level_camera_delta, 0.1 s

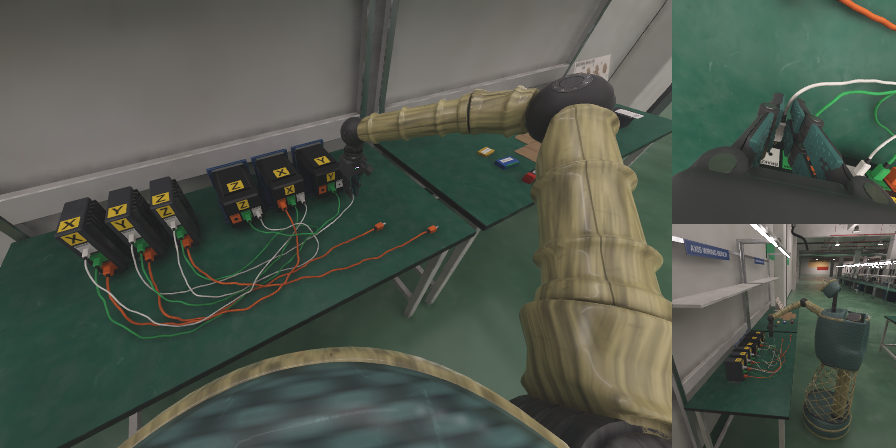R 56 586 723, 0 100 1, -88 0 -47, 12. Base. Head -8 47. Camera 678, 0 73 68, 100 0 0

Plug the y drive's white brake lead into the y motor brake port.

R492518513501500500488 B500500500
